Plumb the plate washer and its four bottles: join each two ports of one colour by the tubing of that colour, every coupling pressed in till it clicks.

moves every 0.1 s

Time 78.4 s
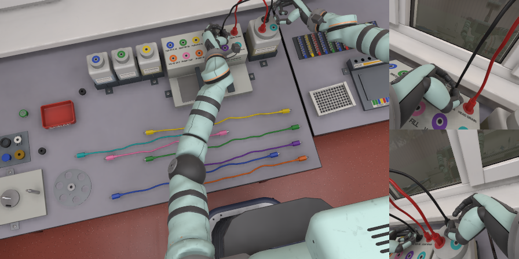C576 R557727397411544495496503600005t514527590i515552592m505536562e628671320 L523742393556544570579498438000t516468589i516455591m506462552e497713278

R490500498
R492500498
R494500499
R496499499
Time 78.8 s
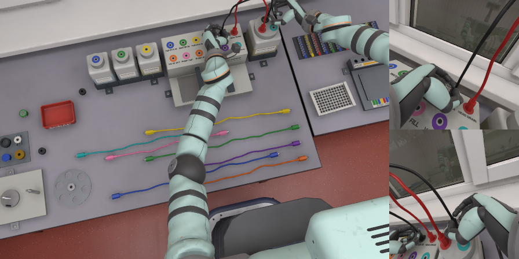C576 R554728396411544495496503600005t514527590i515552592m505536562e626672320 L523742393556544570579498438000t516468589i516455591m506462552e497713278

R498499499
hold
hold
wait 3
R499500500
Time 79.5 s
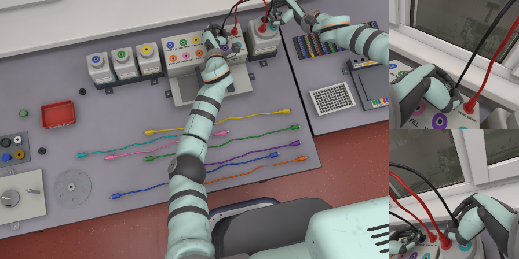C576 R553728396411544495496503600005t514527590i515552592m505536562e625672320 L523742393556544570579498438000t516468589i516455591m506462552e497713278

hold
R500499499
hold
hold
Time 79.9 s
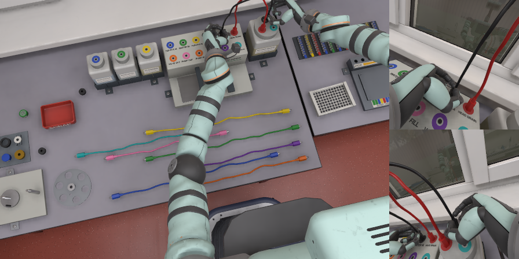C576 R553728397411544495496503600005t514527590i515552592m505536562e625672320 L523742393556544570579498438000t516468589i516455591m506462552e497713278

Rt501506500i501494499
hold
Rt500505500
Rt500498500i501495500
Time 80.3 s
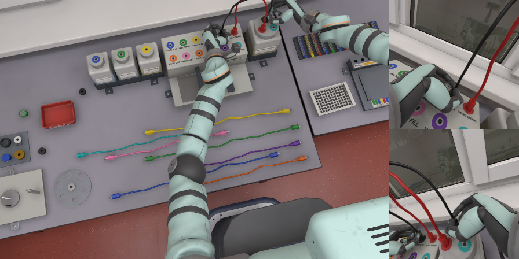C576 R553728397411544495496503600000t515531591i515548592m505536562e625672320 L523742393556544570579498438000t516468589i516455591m506462552e497713278

Rt500501498i500497498
Rt501506496i501493496m500500498
Rt501510495i502491494m501500497
hold
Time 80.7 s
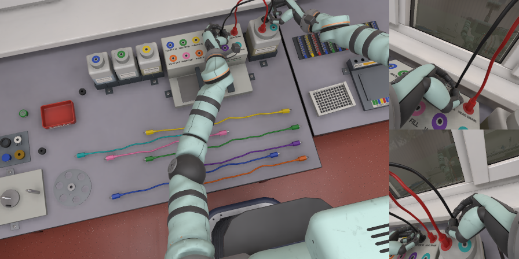C576 R553728397411544495496503600000t515531590i517546591m505536560e625672320 L523742393556544570579498438000t516468589i516455591m506462552e497713278

R499499499m500500497
R498499500m500500497
R498499500i499493496
R498500499m500500497
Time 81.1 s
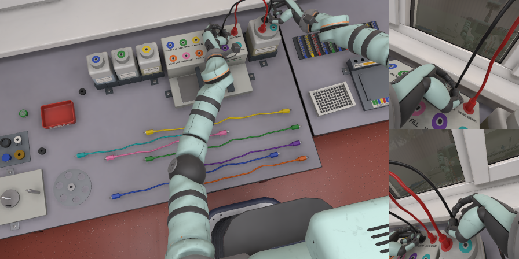C576 R553728397411544495496503600000t515532589i518545591m505536557e624673320 L523742393556544570579498438000t516468589i516455591m506462552e497713278

R499502499
R499505499
R499506499m500500498
R499505499499500500500
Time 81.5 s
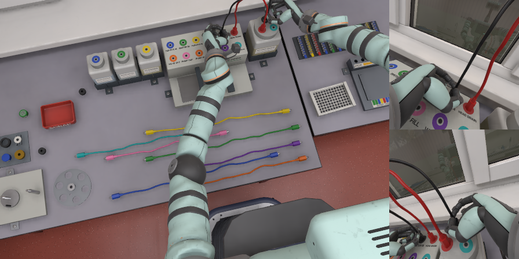C576 R552729397410544495496503600000t516532589i518545591m505536554e623674320 L523742393556543570579498438000t516468589i516455591m506462552e497713278

hold
Rm500501499
R500504499
R500506499
R500509499
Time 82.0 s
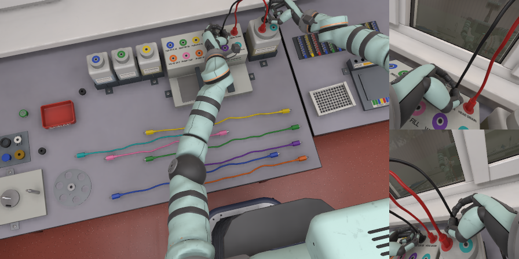C576 R553729397410544495496504600000t516532589i518545591m505537553e622674320 L523742393556543570579498438000t516468589i516455591m506462552e497713278

R499512499
R499514499
R499514498
hold
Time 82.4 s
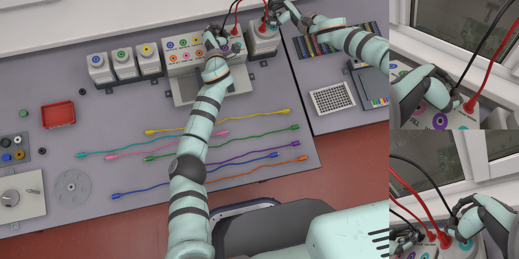C576 R552731397410544495496503600000t517532588i518546591m505537553e621676320 L523742393556543570579498438000t516468590i516455592m506462552e497713278

R501506499
R501500499
R501497499
hold
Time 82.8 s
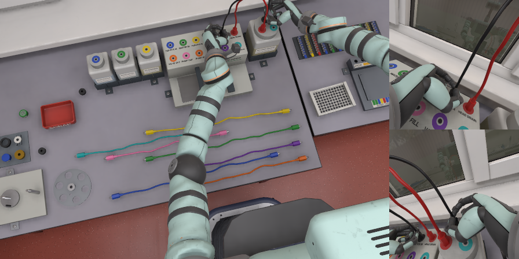C576 R552731397411544495496504600000t517532589i518546591m505537553e622675320 L523742393556543570579498438000t516469589i516455591m506462552e497713278

hold
hold
Rt500507497 Lt500492497i501508496m500500501
R501498499t499502499i498497497m500500504 Lt499497499i500502498m500501504
Rt499497501i497504500m500498506 Lt499503501i499496500m500501505
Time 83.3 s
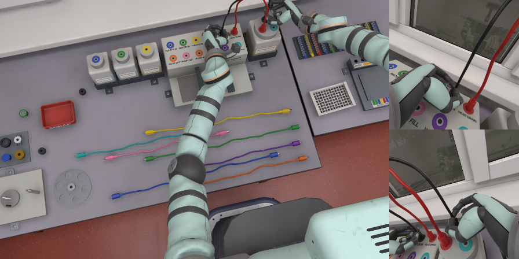C576 R552730397410544495496504600000t516531589i517547591m505537555e623674320 L523742393556544570579498438000t516469589i516454591m506463555e497713278

R500499499t499495501i497506500m500499507 Lt499504501i499493500m500501508
Rt499495501i498506500m500500506 Lt499504501i499493501
Rt499496501 Lt499504501i499494501
Rt500498500i500501500 Lt499503501i499496501
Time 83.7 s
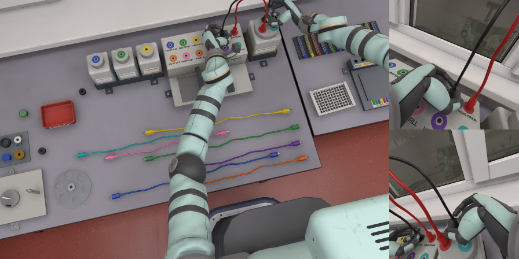C576 R553731397410544495496504600006t515526591i515553591m505536562e623674320 L524743394556544570579498438006t515474590i515447591m506464561e497713278

Li500500501m500500501
R500497497t500501500 L499497497t499500500i500501500
R501497497 L498496497t500499500i500502500
R505496498 L496495495
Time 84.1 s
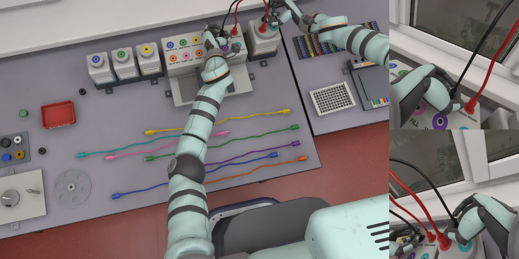C576 R553730397410544495496504600005t515527590i515552591m505537562e623674320 L523742393556544570579498438006t514474591i515447592m506464562e496713277

R511494498 L493493490
R518491496500499499500 L488491482499500501500
R525489492501499497500 L484488474498501502500
R525493483501499492500 L485489465496503506500
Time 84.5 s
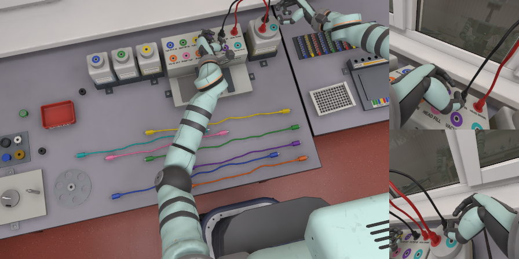C576 R562727396412547495496503600005t515527591i515552591m505537562e630669320 L518738384555547569578498438005t514474591i515448592m506464562e488719271

R521501471502499486500 L489493457492505512500e467510478
R515510460502498480500 L493497453489507517500e468505481
R508515453502497476500 L496500452486509521500e473501485
R504517451503497473500 L495501454484510523500
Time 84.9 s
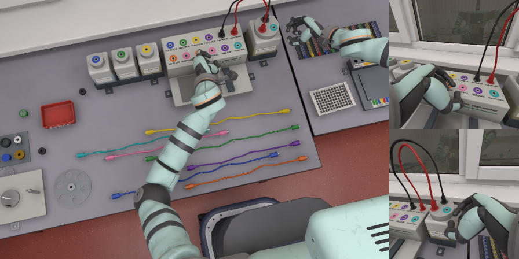C576 R569732379431573495494500600005t515527591i515552591m505537562e648668314 L515738364546572552570507429005t515474591i515448592m506464562e475723261

R502516453504496472500 L492501455484510523500
R500514454503496473500 L489502455484510523500
R499513455503497473500 L488503456483509524500e487497494
R499512455503497472500 L490505456483509524500e492498496
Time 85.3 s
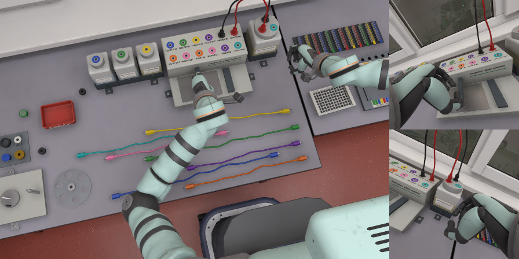C576 R571739360466594499489497599005t515527591i515552591m505537562e653669312 L510741343522594527556511418005t515474591i515448592m506464562e468722256

R500511455503497472500 L492507456483509524500e497502495
R501512454503497472500 L494510455483509524500e501506493
R501514452503497472500 L494512454484509523500
R501515451503498472500 L494515453483509523500
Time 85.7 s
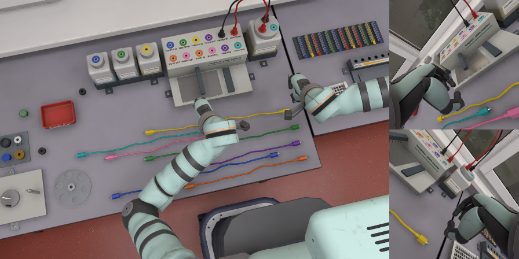C576 R573746340506600504484497599005t515527591i515552591m505537562e643668316 L506746323490599503541507409005t515474591i515448592m506464562e468725252

R502517452503498472500e453511513 L494517453483509524500
R502519453503497472500e446514511 L494519454484509524500
R502520453503497473500e442519506 L494520455485508522500
R502520456503498477500e443520501 L495520457486507519500
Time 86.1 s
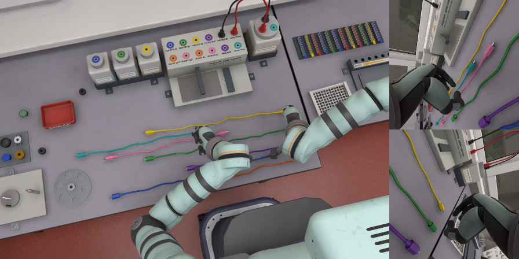C576 R576753322540591510479499598005t515527591i515552591m505537562e622675320 L503753305461591486529498404005t515474591i515448592m506464562e472732242

R501519460502498481500 L496519461489506516500
R501516468502499486500 L497516469492504512500e509511474
R501511478501500491500 L498511478494503508500e509509478
R501506488500500495500 L499506487e506505487
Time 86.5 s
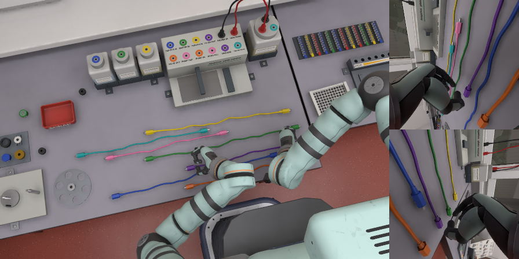C576 R577760308559580514477500597005t515527591i515552591m505537562e603680318 L501761290443579478523489403005t515474591i515448592m506464562e476736231

R501502495 L500502495499500502500
hold
R500499499500500500500
hold
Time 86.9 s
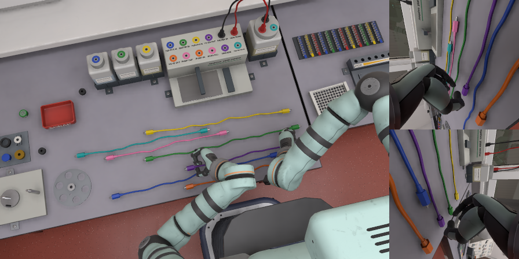C576 R577761308560579514477501597005t515527591i515552591m505537562e602681318 L501761290442578477523489403005t515474591i515448592m506464562e477737229

hold
hold
hold
L501499500
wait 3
R501504499 L501505499
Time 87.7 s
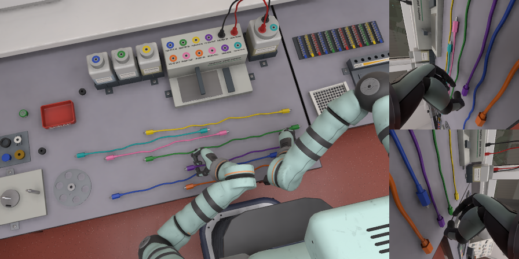C576 R577761308560579514477501597005t515527591i515552591m505537562e602681318 L501761290442578477523489403005t515474591i515448592m506464562e477737230

R501511498 L501511500500501500500
R501515498501499500500 L500513500
R501515499 L500513499
R501512499 L500510499
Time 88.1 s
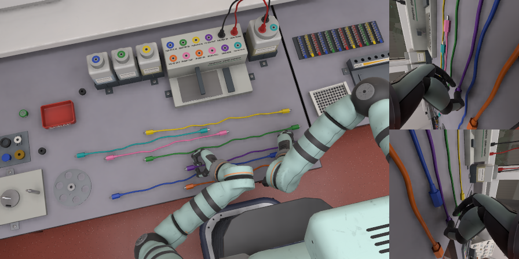C576 R577767308560579515477500597005t515527591i515552591m505537562e602686316 L501767290442578478523489403005t515474591i515448592m506464562e474736231

R500507499 L500506499
hold
hold
Rt501501500i500498500
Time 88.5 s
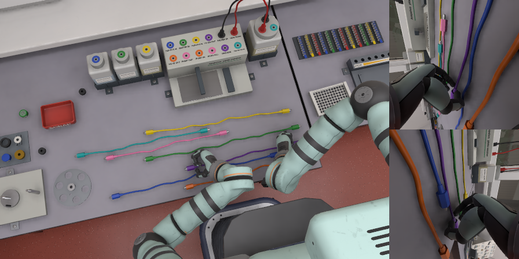C576 R577769307560579515476500597005t514527590i515552591m505537562e602688316 L501769290442578478523490403005t515474591i515448591m506464562e473736231

Rt501503498i501496498m500500498
R501500499t501506497i501493497m500500497 Lt500499500i500502501
Rt501508497i501492497 L501501499t500497500i500504501
R500500499m500500497 Li500505501
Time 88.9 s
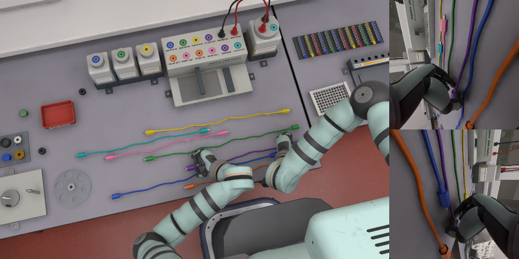C576 R577769307560579515476500597000t515531588i516548589m505537560e602688316 L501768290442578478523490403004t515473591i515449592m506464562e473736231

R500499499m500500497 Lt500496499i501505500
Rt501506498i501494498 Lt500496500i501505500
R501498500t501506498m500500497 L500500498i501505500
Rt501507497 Lt500500499i500501499
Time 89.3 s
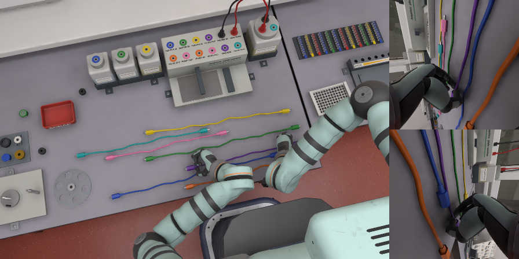C576 R577769308560579515476500597000t515532589i516547590m506537556e602688316 L501768290442578478523490403000t515470591i516453592m506464562e473736231

R500497499t501506498m500500498 L500499498t501495497i501506497m500500499
R500495499t501503499i501497499m500500498 L500497498t501491495i502509495m500500497
R500491500i500497500m500501498 L500492500t501492496
R500487500 L501487501t500495497i500505497m500500497
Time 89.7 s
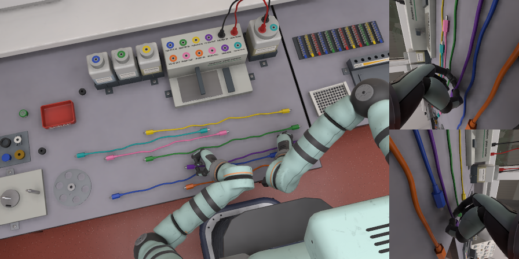C576 R577767308560579515476500597000t515532589i516547591m506537554e602687316 L501767290442578478523489403000t515469590i519455591m506464560e474736231

R498482501i500497499e501488504 L502481502t500496498i497504498m500500497
R496478503e500485504 L503477504
R497480503e500486504 L502481504m500500497
R499486501 L502486502t501494497i501505497
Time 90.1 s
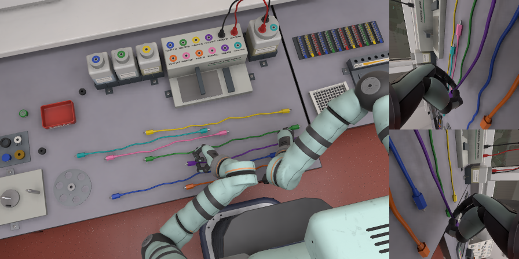C576 R576759309559579515476500597000t515532590i515547591m506538553e602680318 L502759292442579478523489403000t514470590i516455592m506464556e478738231

R499493500 Lt501495498m500500497
L500497500t501496498i501504498
Lm500499499
Lm500499499
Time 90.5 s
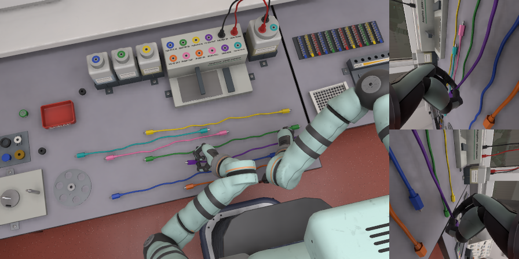C576 R576758309560579515476500597000t515532590i515547591m506538553e601679318 L502758292442578478523489403000t514469590i516455592m506463554e480738231

R501498500 L501498500501500500500
R500495505501500504500 L500495504502500496500e499499500
R498492511501500509500 L498492511503500491500e497498501
R496488520501501517500 L495487520506500485500
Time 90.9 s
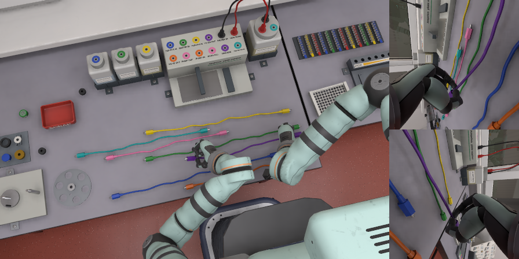C576 R575756312554582515476498597000t515532590i515547591m506538553e606678319 L501756295447583480522490403000t514469590i516455592m506463553e479738231

R495483528502501523500 L493483528508499480500
R494480533503501527500t501505498i501496498 L492480532510498476500
R493479535503502529500i501495498 L491479534511498474500t501495498
R492478534504503529500t500506497i501494497 L492478535512498474500t501494498i501506497e471483510
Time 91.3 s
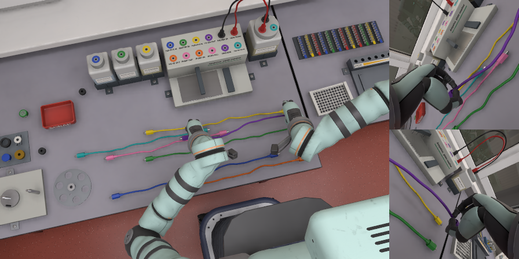C576 R570748328515597517484486598000t515532590i516547591m506538553e627674320 L498748311484599494522498403000t514469590i516455592m506463553e469732236

R491479533505504529500t501507497i501493497 L492478535512497475500t501493497e477485508
R489479532505505529500t501508496i502492496 L494478535512495475500t501492497i501507496e485489506
R487479531504506529500t501509496 L497479537512494475500t502491496i501508495e493493506
R483481529504507529500i501492495e519514491 L500480539512494475500t502491495i502509494e501498508
